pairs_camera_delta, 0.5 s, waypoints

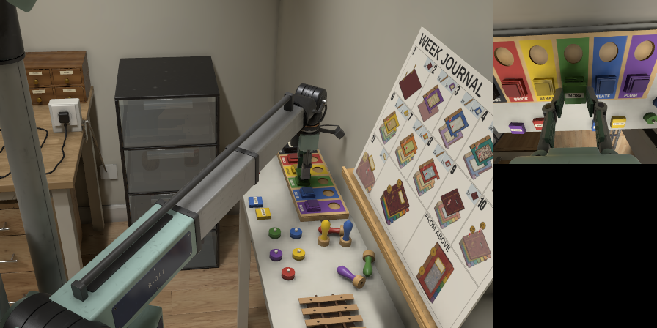R 165 17 1627, -3 85 53, 14 53 -84, 37. Base. Camera 1788, 3 -85 -53

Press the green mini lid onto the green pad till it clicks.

position x=+0 y=+15 z=+10 grip=-9 | base forward=+0 left=+0 turn_left=+0.0
